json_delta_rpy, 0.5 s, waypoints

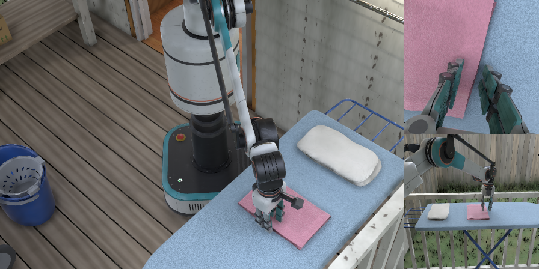R 189 -818 915, 4 4 -100, -70 -71 -5, 35. Camera 83 -1707 2304, -4 66 -75, 100 -1 -7

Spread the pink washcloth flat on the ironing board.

{"arm": {"position": {"x": 0.1, "y": -0.3, "z": -12.2}, "rotation": {"roll": -0.3, "pitch": 0.1, "yaw": 0.4}}}
